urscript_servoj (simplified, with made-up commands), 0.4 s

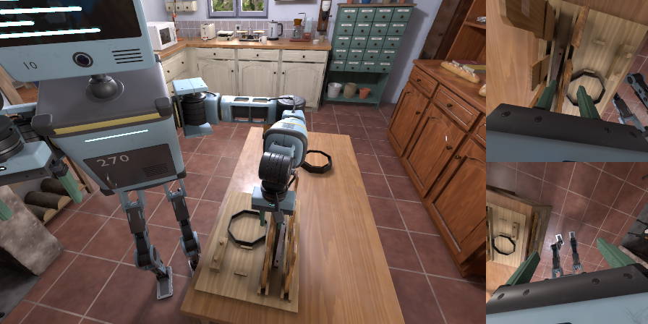R joints 127 27 -67 103 -70 115 -98, 417 -113 1185, 0 0 -100, 0 -100 0, 110. L joints 115 67 -92 108 90 -90 8, 462 371 960, -1 0 -100, -54 -84 0, 40. Torso joints 435. Base. Camera 836 159 1510, -75 26 -61, 34 94 -2
right: servoj([2.2189, 0.4790, -1.1674, 1.7912, -1.2228, 2.0074, -1.7061])
right: rq_move(0)
left: servoj([2.0034, 1.1752, -1.6026, 1.8865, 1.5779, -1.5674, 0.1458])
left: rq_move(162)
set_torso([0.435])
set_base([0.000, 0.000, 0.0000])

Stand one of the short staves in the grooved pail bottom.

left: servoj([1.9704, 1.1797, -1.6121, 1.8903, 1.5441, -1.5253, 0.1462])
left: rq_move(255)
set_base([0.000, 0.000, -0.0002])
